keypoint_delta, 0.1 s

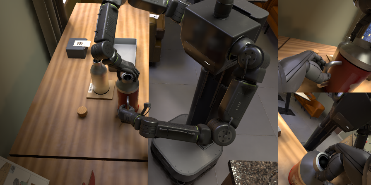R -42 744 765, -1 100 0, 98 1 21, 54, tips 14 8 104, 19 75 105, 4 74 105, -10 67 102, -23 70 92. L -41 853 679, 2 50 87, 100 0 -2, 13, tips 13 -26 104, 18 -52 105, 3 -51 105, -11 -52 102, -23 -54 91. Base. Camera 964, 1 74 67, 100 -2 0

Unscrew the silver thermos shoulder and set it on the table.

R500500501484500531519500468t499489500i499509500m500509500r500511500l500509498 L500500500496500500505500500t500499501i500500500m500500500r500500500l499501500 B500500500
